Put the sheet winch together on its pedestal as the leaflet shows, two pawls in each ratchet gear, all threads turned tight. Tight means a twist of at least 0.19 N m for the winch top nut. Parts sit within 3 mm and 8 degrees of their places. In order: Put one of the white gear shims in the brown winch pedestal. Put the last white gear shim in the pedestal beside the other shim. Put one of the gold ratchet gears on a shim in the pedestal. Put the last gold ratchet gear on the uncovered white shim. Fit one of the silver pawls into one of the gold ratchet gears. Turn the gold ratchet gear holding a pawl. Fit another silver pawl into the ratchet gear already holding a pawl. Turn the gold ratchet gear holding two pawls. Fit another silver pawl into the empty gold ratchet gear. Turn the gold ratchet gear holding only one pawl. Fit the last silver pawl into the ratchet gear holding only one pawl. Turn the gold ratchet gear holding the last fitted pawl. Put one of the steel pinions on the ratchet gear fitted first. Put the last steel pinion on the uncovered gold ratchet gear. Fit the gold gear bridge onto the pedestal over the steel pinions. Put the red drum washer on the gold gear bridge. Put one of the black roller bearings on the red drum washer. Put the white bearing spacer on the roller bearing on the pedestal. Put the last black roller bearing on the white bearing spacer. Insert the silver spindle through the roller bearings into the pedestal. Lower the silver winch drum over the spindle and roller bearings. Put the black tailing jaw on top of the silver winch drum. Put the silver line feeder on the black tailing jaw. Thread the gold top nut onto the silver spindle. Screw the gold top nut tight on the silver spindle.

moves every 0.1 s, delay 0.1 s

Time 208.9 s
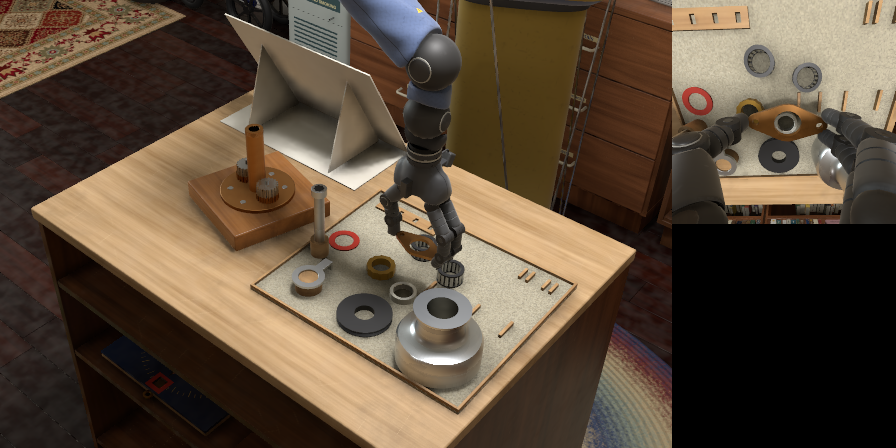C538 R532761575501600499569498428094t500442677i515559678m485559678e466624646

R460477533502503501500
R460477532501503501500e466483533
R461477532501503500500e466483536
R460476533501504500500e466485539
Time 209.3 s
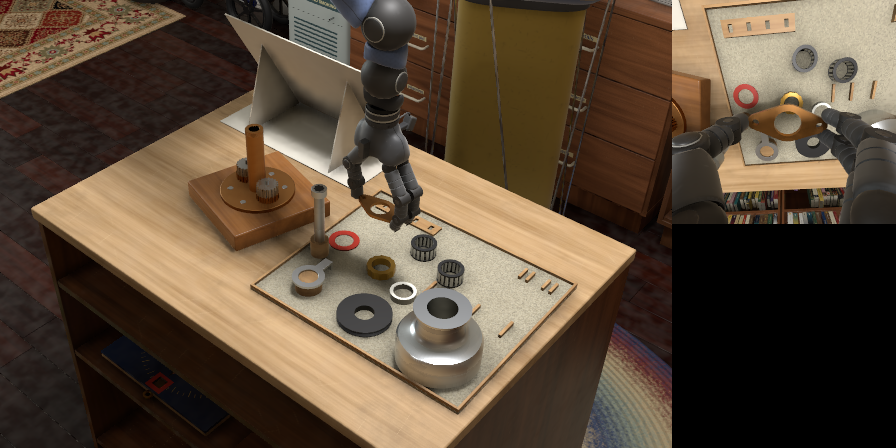C538 R515751589501600499566499425094t500442677i515559678m485559678e449617661

R460477533501504500500e467487541
R459480533501503500500e469489542
R459482534501503500500e470492544
R459484535501504501500e471496545
